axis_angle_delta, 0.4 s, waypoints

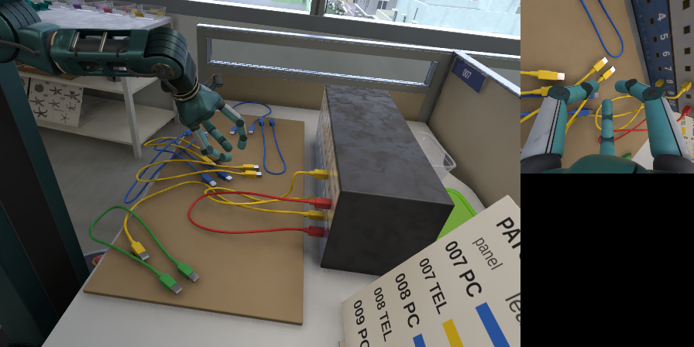R 394 71 82, 59 5 -81, 48 -82 30, 29, tips 0 -23 153, 19 11 153, -19 11 153. Base. Camera 474 -535 442, -2 82 -57, 100 7 7

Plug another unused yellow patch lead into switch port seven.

position: 2.3 0.2 -5.0; rotation: 0.81 -0.03 0.58 0.6; gripper: 2.9; index: 0.0 0.0 0.0; middle: 0.0 0.0 0.0
base: 0.0 0.0 0.0
